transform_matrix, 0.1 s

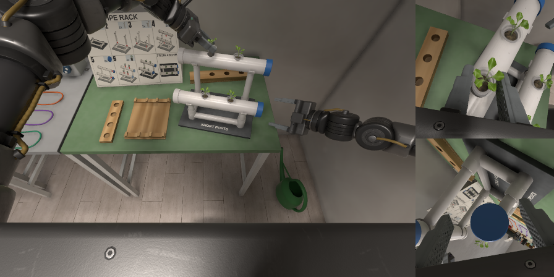R 559 -248 127, 60 68 -42, -68 14 -72, 80. L 723 -12 282, 11 -71 -69, -99 -14 -1, 28. Base. Head 0 59. Camera 119 0 664, 52 0 -85, 0 -100 0
right matrix: 0.434 -0.676 0.596 0.559 -0.717 0.141 0.682 -0.248 -0.545 -0.724 -0.423 0.127; gripper: 0.080
left matrix: 0.088 -0.991 0.105 0.723 -0.686 -0.137 -0.715 -0.012 0.722 -0.009 -0.692 0.282; gripper: 0.028
base: 0.000 0.000 0.000
head: 0.001 1.023

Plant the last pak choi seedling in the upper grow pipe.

right matrix: 0.434 -0.675 0.596 0.558 -0.717 0.141 0.683 -0.249 -0.545 -0.724 -0.423 0.127
left matrix: 0.090 -0.990 0.106 0.723 -0.686 -0.139 -0.714 -0.012 0.722 -0.009 -0.692 0.268; gripper: 0.026
